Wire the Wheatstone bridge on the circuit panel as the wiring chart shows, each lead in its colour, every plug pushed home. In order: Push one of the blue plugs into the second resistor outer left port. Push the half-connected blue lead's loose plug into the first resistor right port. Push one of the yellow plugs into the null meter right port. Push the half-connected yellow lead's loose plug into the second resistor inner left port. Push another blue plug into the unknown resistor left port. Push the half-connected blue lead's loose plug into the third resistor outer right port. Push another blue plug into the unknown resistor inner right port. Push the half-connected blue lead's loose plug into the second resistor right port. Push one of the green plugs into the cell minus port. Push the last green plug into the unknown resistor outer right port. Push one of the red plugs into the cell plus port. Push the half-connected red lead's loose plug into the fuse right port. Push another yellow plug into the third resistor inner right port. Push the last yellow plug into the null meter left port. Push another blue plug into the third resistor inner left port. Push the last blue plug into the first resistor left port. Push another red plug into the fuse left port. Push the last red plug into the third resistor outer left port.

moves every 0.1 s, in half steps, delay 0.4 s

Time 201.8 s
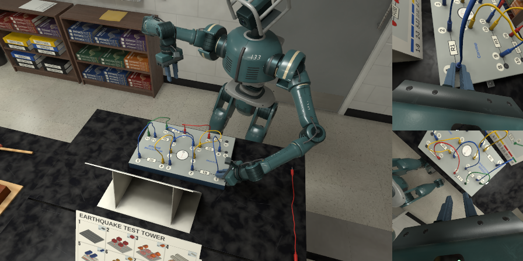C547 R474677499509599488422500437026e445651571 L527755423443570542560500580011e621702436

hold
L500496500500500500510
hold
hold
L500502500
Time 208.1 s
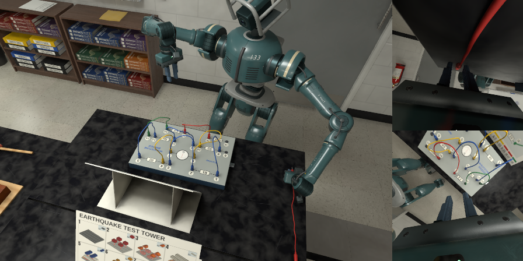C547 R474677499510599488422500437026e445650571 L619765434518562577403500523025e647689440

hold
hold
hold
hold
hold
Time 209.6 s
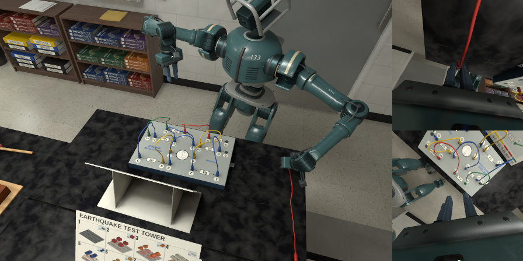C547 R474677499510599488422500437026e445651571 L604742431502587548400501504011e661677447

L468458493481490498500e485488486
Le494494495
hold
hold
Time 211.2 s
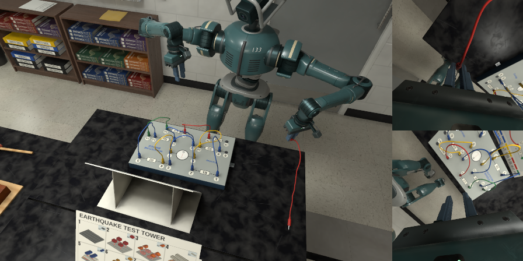C547 R485677501512599491438500422026e441650564 L612722456494599514407500464011e678672489

B494495512
hold
hold
hold
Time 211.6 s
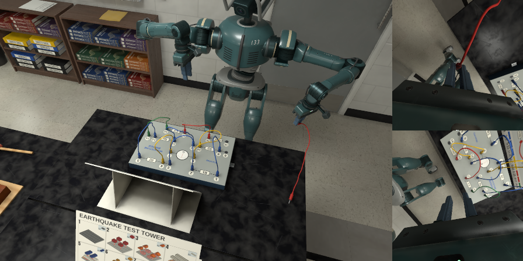C547 R491677503513599492449500414026e439650560 L624722477493599512413500451011e684672518

hold
hold
hold
L471506498497508498500
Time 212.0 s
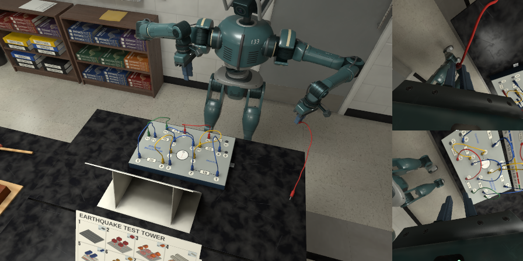C547 R491677503513599492449500414026e439650559 L624722476493599513413500451011e684672518

L440512497491520496500
L417516498483538492500
L411516499476552492500
L407516498471560496500
L404516498470562497500
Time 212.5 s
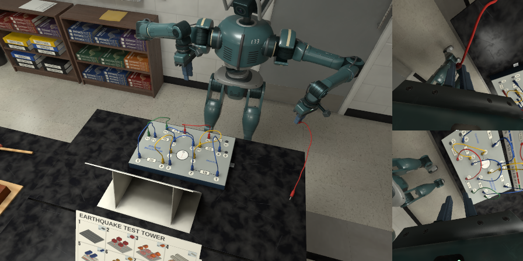C547 R491677503513599492449500414026e439650559 L620723476494599512411500455011e681672514

L404516498469562502500e446504452
L404516498469562505500
L404516498470562507500
L404518498472562511500
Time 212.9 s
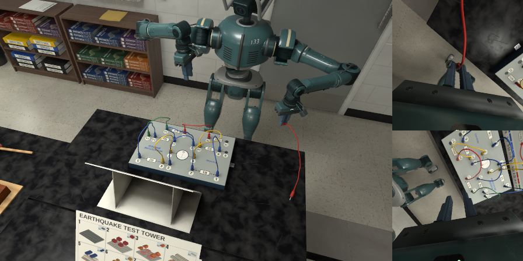C547 R491677503513599492449500414026e439650559 L602727476500600495400500491011e670674501

L404518498472562514500
L404518498474562518500
L403518500477562520500
L404520498478562523500
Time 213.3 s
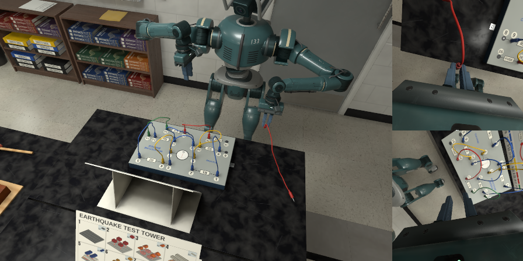C547 R491677503513599492449500414026e439650559 L581730475491596475406500535011e660677493

L407524498480558523500
L414530498485552524500e476524492
L434540498490534517500
L457546498496516509500
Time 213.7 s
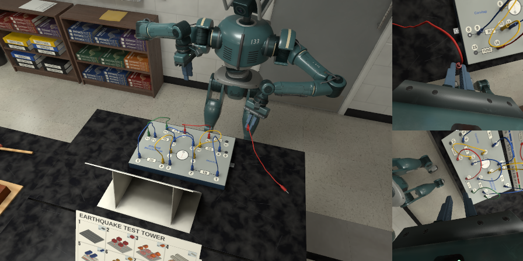C547 R491677503513599492449500414026e439650559 L561734475466588468432500573011e654682490

L477544498
L490538497
L498524499500500500500
hold
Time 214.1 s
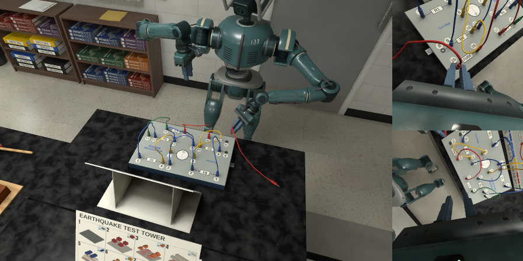C547 R491677503513599492449500414026e439651559 L545742475445580474458500591011e648688489

hold
hold
hold
hold
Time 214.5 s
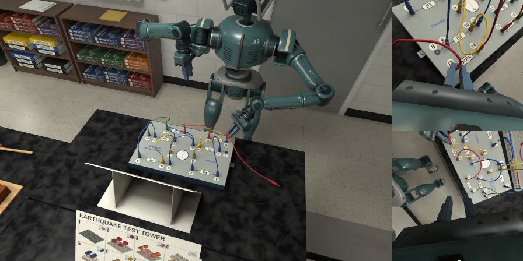C547 R491677503513599492449500414026e439650559 L542748474444579475459500591011e646691489

hold
hold
hold
hold
hold
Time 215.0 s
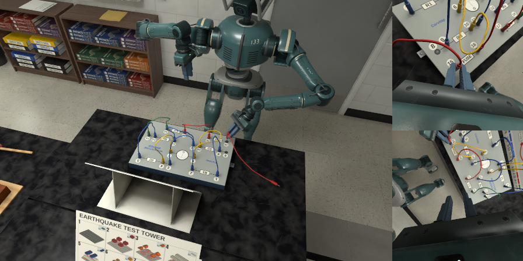C547 R491677503513599492449500414026e439650559 L543748474444579475459500591011e646691489

hold
L501504498
L501508496
L501512496
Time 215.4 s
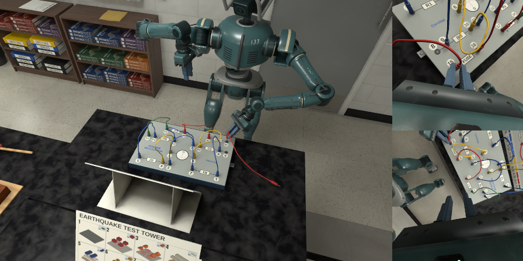C547 R491677503513599492449500414026e439650559 L543748474444579475459500591011e646691489

L500512500
L500510500
L500508500
hold
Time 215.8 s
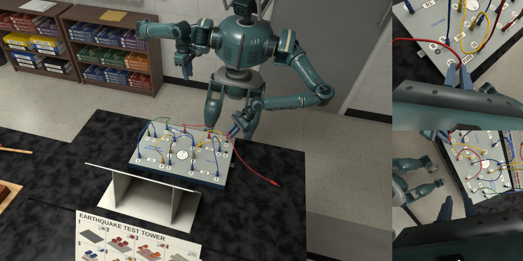C547 R491677503513599492449500414026e439650559 L543749474444579475459500591011e646691489

hold
hold
hold
hold
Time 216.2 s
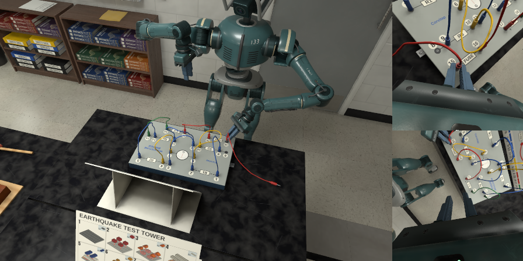C547 R491677503513599492449500414026e439650559 L543751474444579475459500591011e646692489

hold
L502512501
L502522501
L503528500
L501528498
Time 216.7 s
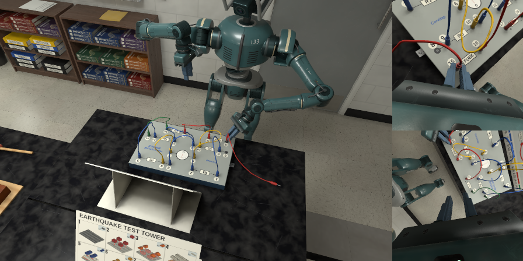C547 R491677503513599492449500414026e439650559 L543751474444579475459500591011e646692489

L503524500
L501526498
hold
hold
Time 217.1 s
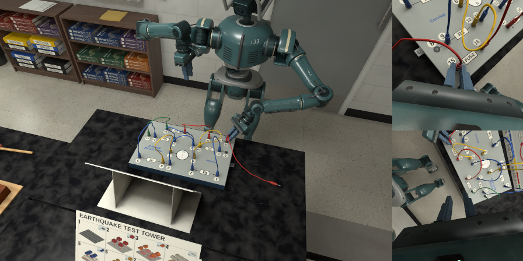C547 R491677503513599492449500414026e439650559 L543754474443578474459500591011e646694490

hold
L503508500
L503498500
L503496500
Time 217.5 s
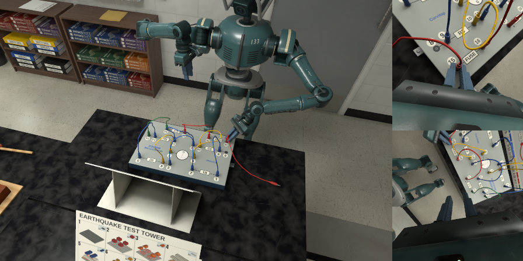C547 R491677503513599492449500414026e439650559 L543755474443578474459500591011e646695490

hold
hold
hold
L502496501500500500511
hold
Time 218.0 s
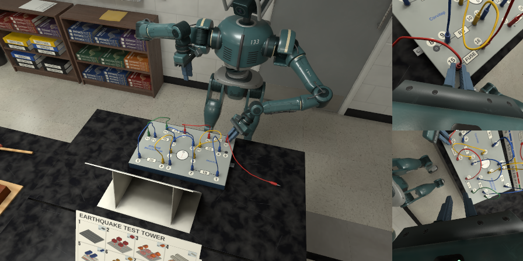C547 R491677503513599492449500414026e439651559 L543755474444579475459500591011e646694489

hold
hold
L503496500
L514474505
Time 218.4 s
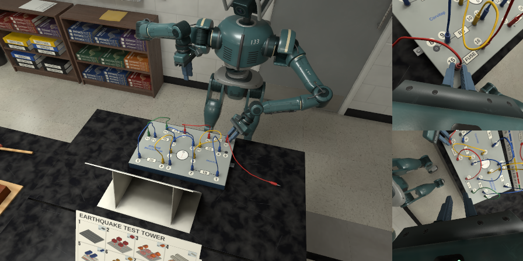C547 R491677503513599492449500414026e439650559 L543754474444579475459500591022e646694490

L527444510
L533412512
L531390508501496498500
L522392501505476494500
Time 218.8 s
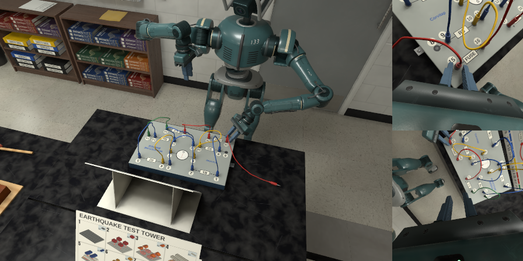C547 R491677503513599492449500414026e439650559 L544752474444579475459500591022e647693490

L515404494508454489504
L511430488510440487500
L515452484512432487500
L523470482515426486500e441468476
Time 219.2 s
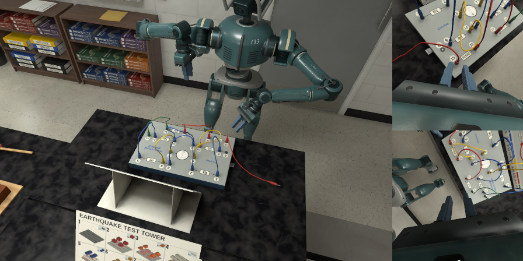C547 R491677503513599492449500414026e439650559 L550731476447580472453500588022e653682490

L532480484517426488500
L538488486517426490500
L541492488518428493500
L542496491518428496500
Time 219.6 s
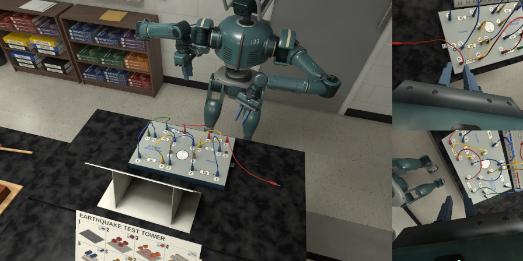C547 R491677503513599492449500414026e439651559 L554720473471587460417499556026e643675485

L540498493518426499500
L542500491519426502500
L542500491519428504500e509492502
Re500494500 L541498488518428506500e519480504
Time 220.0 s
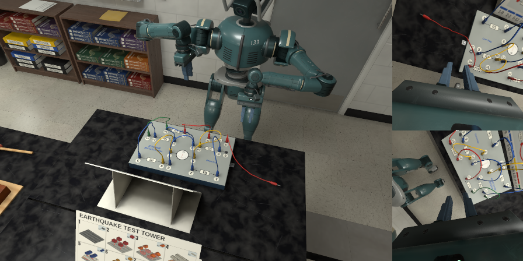C547 R491677503513599492449500414026e439651559 L562718471497593463400500507026e638672483

L540498487516428509500e522488507
Re499502502 L539502484514426511500e530504510
L537500480515426514500
L535500476514428515500
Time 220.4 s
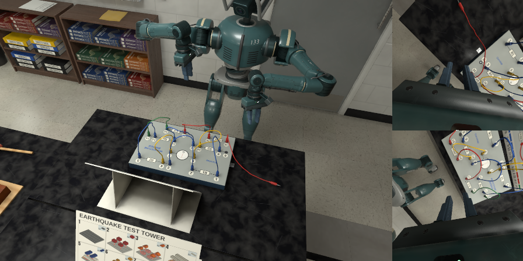C547 R491677503513599492449500414026e439650559 L571717469510597479411500455026e639670484

L530498470511428516500
L522500464508428516500
L514502461504428518500
L508502459501428518500
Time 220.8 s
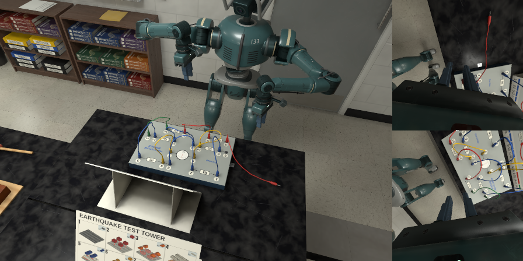C547 R491677503513599492449500414026e439650559 L579717465508599494447500416026e646672486

L505502456501426518500
L499504457498428519500
L497504458496428519500
L494506458492428517500
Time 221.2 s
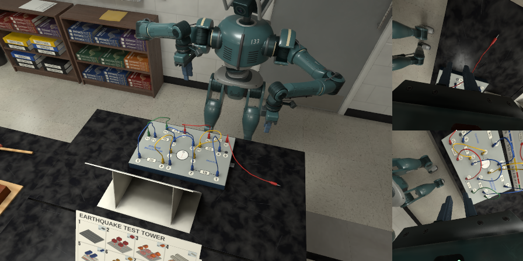C547 R491677503513599492449500414026e439650559 L582718457497600500497500400026e651674488

L493508460491428516500
L493510460488428516500e509500504
L493512462486428515500e502504501
L493516462486426512500e494510498
